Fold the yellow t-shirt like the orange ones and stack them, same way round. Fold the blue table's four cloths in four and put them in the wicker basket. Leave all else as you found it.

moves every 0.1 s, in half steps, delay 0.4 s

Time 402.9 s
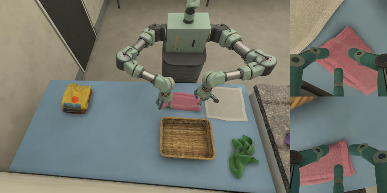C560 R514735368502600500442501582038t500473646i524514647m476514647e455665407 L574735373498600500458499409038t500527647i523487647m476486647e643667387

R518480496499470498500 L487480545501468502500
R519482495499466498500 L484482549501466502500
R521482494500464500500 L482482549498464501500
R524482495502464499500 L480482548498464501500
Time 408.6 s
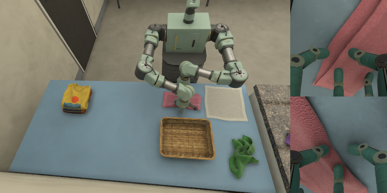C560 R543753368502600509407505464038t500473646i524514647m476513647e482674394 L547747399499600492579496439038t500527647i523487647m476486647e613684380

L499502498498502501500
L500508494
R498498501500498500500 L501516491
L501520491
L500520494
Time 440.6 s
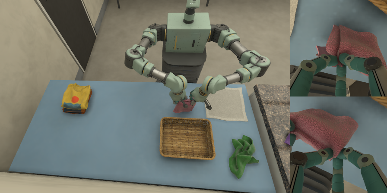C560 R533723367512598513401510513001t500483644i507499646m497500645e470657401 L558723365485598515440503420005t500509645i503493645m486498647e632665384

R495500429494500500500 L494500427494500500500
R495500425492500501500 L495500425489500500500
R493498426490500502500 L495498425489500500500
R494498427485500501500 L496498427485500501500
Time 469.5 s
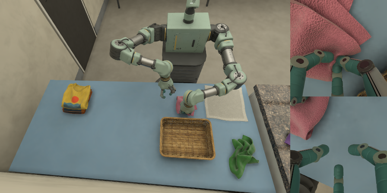C560 R517730384508599485401509509038t500473646i523514647m476514647e449652415 L548754359500600507581504442002t500502646i514490644m496494648e614690380

R501496504 L502452523504500499500
L503458525504500499500
L505466530506500500500
L505474537506500500500
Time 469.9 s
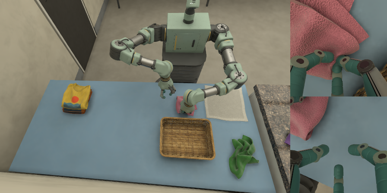C560 R517730384508599485401509509038t500473646i523514647m476514647e449652415 L548750360501600508582504443002t500502646i514491644m496494648e614687380

L505480541506500500500
L505484541
L505490537504500499500
L504494526
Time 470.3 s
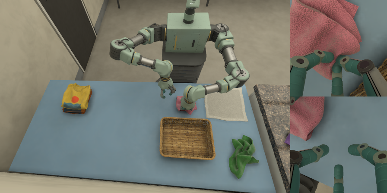C560 R517730384508599485401509508038t500473646i523514647m476514647e449652415 L549744363501599510582505443002t500502646i514491644m496494648e615683380

hold
hold
hold
hold
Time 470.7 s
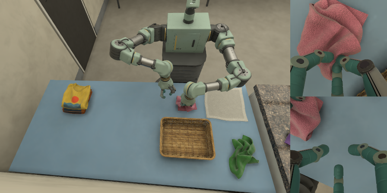C560 R517730384508599485401509509038t500473646i523514647m476514647e449652415 L549741369502599513582506443002t500502646i514491644m496494648e617682380

L502486506498500501500
L502472512496500501500
L503456518493500503500
L504448526490500502500
L504444533488500502500
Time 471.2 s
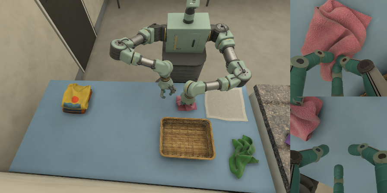C560 R517730384508599485401509509038t500473646i523514647m476514647e449652415 L550741371502599514582506443002t500502646i514491644m496494648e617682380

L504442539485500501500
L504444545485500501500
L505446554484500502500
L506450562484500502500
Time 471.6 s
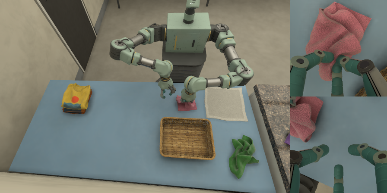C560 R517730384508599485401509509038t500473646i523514647m476514647e449652415 L550735374501600510582505443002t500502646i514491644m496494648e618679380

L507454570482500503500
L508464574482500503500
L509474576484500502500
L508492572485500501500
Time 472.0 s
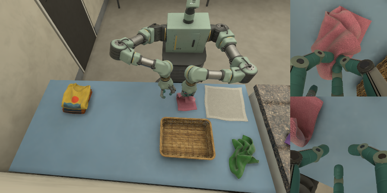C560 R517730384508599485401509508038t500473646i523514647m476514647e449652415 L550727380500600501582500442002t500502646i514491644m496494648e620674380

L506506568487500500500
L505522560490500502500
L505530554492500501500
L504534545494500500500
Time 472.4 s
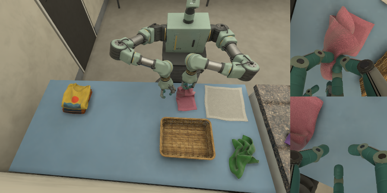C560 R517730384508599485401509509038t500473646i523514647m476514647e449652415 L551721391499600491582496443001t500503646i514491644m496494648e620670381

L503534537496500500500i469519475
L503524525
L503512514498500501500
hold
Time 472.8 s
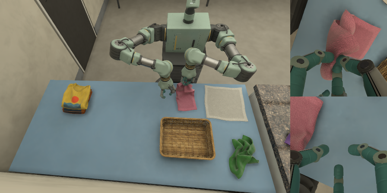C560 R517730384508599485401509509038t500473646i523514647m476514647e449652415 L552725400498599485582493443001t500503646i514491643m496494648e617671380

hold
L501498502
hold
hold
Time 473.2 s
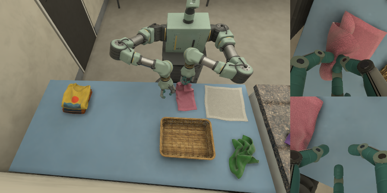C560 R517730384508599485401509509038t500473646i523514647m476514647e449652415 L552728404498599484582492443001t500503646i514491643m496494648e614674380

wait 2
L502498493502500499500
L501498480504498500500
L501498468506496500500
L502500459509494501500
L501502452511494500500
L502504448513494500500
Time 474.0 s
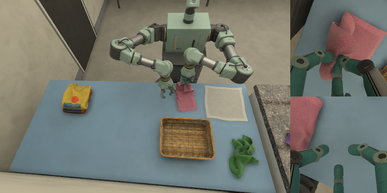C560 R517730384508599485401509508038t500473646i523514647m476514647e449652415 L552729403498599484582492443001t500503646i514491643m496494648e614674380

L500506444516492498500
L501510440519492499500
L502516437523492498500
L503524435523492500500
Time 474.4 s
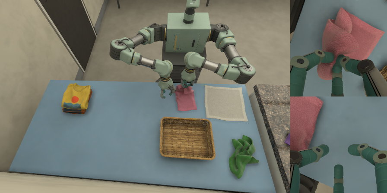C560 R517730384508599485401509509038t500473646i523514647m476514647e449652415 L552729397499599489583495445001t500503646i514491643m496494648e618675380

L502530437523492500500
L503534439523494500500
L502536444522494500500
L502538448522494500500
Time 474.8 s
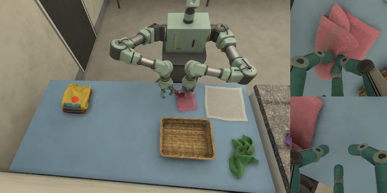C560 R517730384508599485401509509038t500473646i523514647m476514647e449652415 L552731387500600500586500448001t500502646i514491644m496494648e621677380

L501540452520494503500
L503540456518494504500
L504540464516496503500
L504538471511498500500
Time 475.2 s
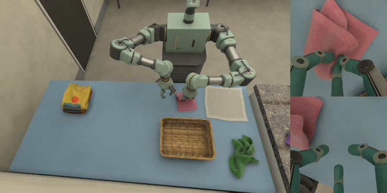C560 R517730384508599485401509509038t500473646i523514647m476514647e449652415 L552737378500599513588506452002t500502646i514491644m496494648e622681380

L502532478508500499500
L503528484506500500500i468520474
L503518490
hold
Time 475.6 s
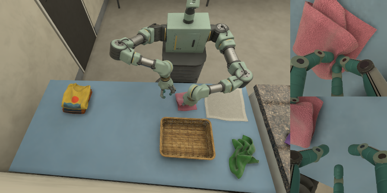C560 R517730384508599485401509509038t500473646i523514647m476514647e449652415 L552743371498597524589512456002t500502646i514491644m496494648e620686380

hold
hold
hold
R500496496 L501484508497502499500
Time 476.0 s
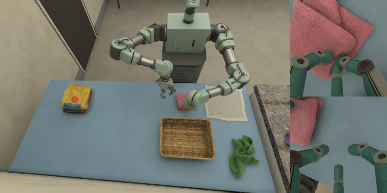C560 R517730384508599485401509508038t500473646i523514647m476514647e449652415 L553748368499596527589514456002t500502646i514491644m496494648e618688380

R501494487 L499470515493502498500
R502492476 L499452526489504498500
R503490467 L500442534486504497500
R503490463 L500436545484504497500
R505490457 L500432551482504498500
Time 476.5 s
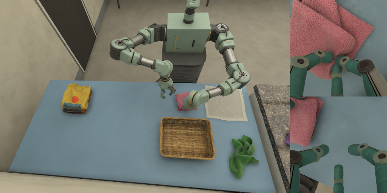C560 R517730384508599485401509509038t500473646i523514647m476514647e449652415 L553748368499596527589513456002t500502646i514491644m496494648e618688380

R505490456501500502500 L500434558480504499500
R507492455 L501438559478502500500
R508492459 L500444564481502501500
R509494460 L500452562481500501500
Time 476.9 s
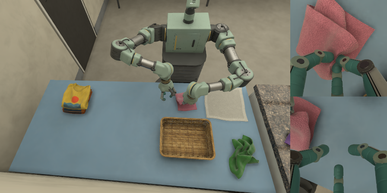C560 R517728378508599485401509508038t500473646i523514647m476514647e450652414 L552739373501598519588508453002t500502646i514491644m496494648e620683380

R509492467 L500460558484500502500e498486501
R507494472 L499468549485500501500
R504494483 L500480534
hold
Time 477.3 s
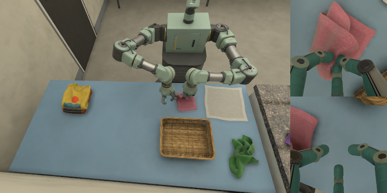C560 R518728371507599486401508509038t500473646i523514647m476514647e453652412 L552730382501600508587503451001t500502646i514491644m496494648e622677380

hold
hold
hold
L503498503
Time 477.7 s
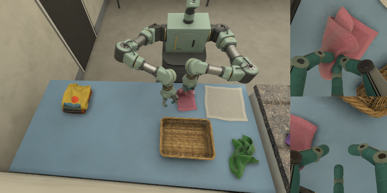C560 R519727367507599486401508509038t500473646i523514647m476514647e456652410 L552725389500600500587500451001t500502646i514491644m496494648e621674380

B494499501
B481497504
B468495507
B463495508
B470496506
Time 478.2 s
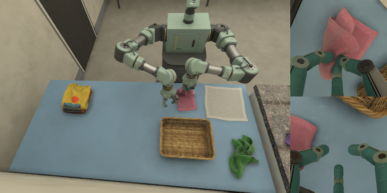C560 R519727366507599486401508509038t500473646i523514647m476514647e456652410 L552725390500600500587500451001t500502646i514491644m496494648e621674380

hold
R501508487502500499500
hold
hold
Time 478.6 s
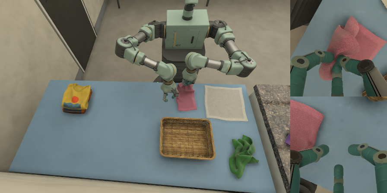C560 R521726379507599485401508507038t500473646i523514647m476514647e457652419 L554725402500600500588500452001t500502646i514491644m496494648e622674392

L501494508
hold
hold
hold
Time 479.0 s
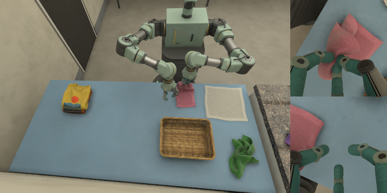C560 R521728378508599487401509507038t500473646i523514647m476514647e457653422 L554726402500600501588500453001t500502646i514491644m496494648e623674396

hold
hold
hold
hold
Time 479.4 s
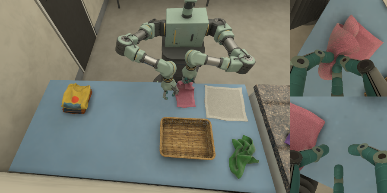C560 R521727380508599485401509507038t500473646i523514647m476514647e457652422 L554725404500600500588500453001t500502646i514491644m496494648e623674396

hold
hold
hold
hold
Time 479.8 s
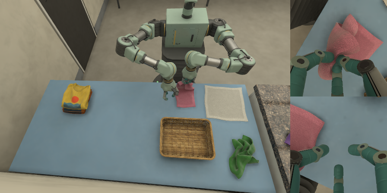C560 R521727379508599486401509507038t500473646i523514647m476514647e457652422 L554725403500600500588500453001t500502646i514491644m496494648e623674396

L500504511498500501500
L500510522494500500500
L497518533490500502500
L496522542487500500500
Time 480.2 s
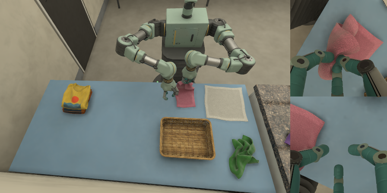C560 R521727379508599486401509507038t500473646i523514647m476514647e457652422 L554725403500600500588500453001t500502646i514491644m496494648e623674396

R501498502 L496528546485500501500
L496534551484500502500
L497540550484500502500
L497542550486500503500
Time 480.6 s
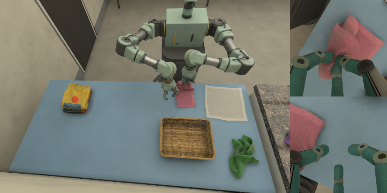C560 R521727379508599486401509507038t500473646i523514647m476514647e457652422 L554727406500600497588499453001t500502646i514491644m496494648e622675395

L499544548490500502500
L498544546492500501500
L498544541
L498542535496500500500
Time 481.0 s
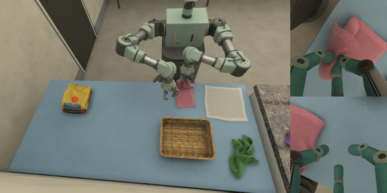C560 R521727379508599486401509507038t500473646i523514647m476514647e457652422 L553733413499599488588495453001t500503646i514491644m496494648e619678395

L498538529496500501500
L500532523
L500520517
Li469519475
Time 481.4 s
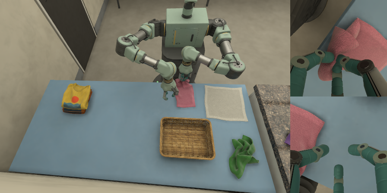C560 R521727379508599486401509507038t500473646i523514647m476514647e457652422 L552740420499599484588494453001t500503646i514491643m496494648e614683395

hold
hold
hold
R514502503503500501500
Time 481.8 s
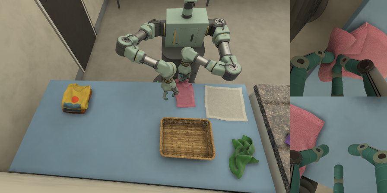C560 R521727379508599486401509507038t500473646i523514647m476514647e457652422 L552745423498599483588493454001t500503646i514491643m496494648e611687395

R527508505
R544516505505502502500
R556524507506502504500
R564530506508502505500
R571534507510502505500
R578540509510502505500
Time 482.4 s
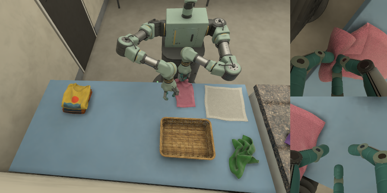C560 R522728379507599487401508507038t500473646i523514647m476514647e458653421 L552746424498599483588493453001t500503646i514491643m496494648e611688395

R583544511510502505500
R590550511511500507500
R592552512511500507500
R576554510508500505500
